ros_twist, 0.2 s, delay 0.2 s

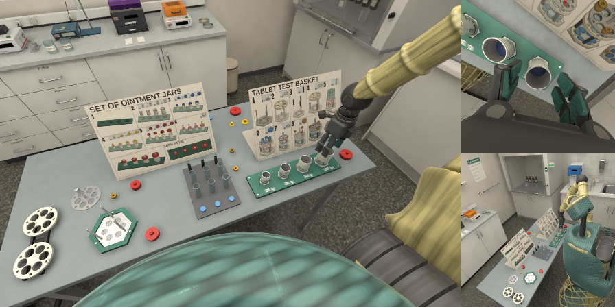R 490 -564 988, 0 0 -100, 29 -96 0, 68. Base. Head -20 51. Camera 122 -27 1601, 59 -21 -78, -34 -94 0

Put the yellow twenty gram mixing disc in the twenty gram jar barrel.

twist: {linear: {x: 0.121, y: 0.076, z: 0.169}, angular: {x: 0.00, y: -0.01, z: 0.07}}
gripper: {position: 0.065}
cmd_vel: {linear: {x: 0.000, y: 0.000}, angular: {z: 0.00}}
head: {pan: 0.00, tilt: 0.00}
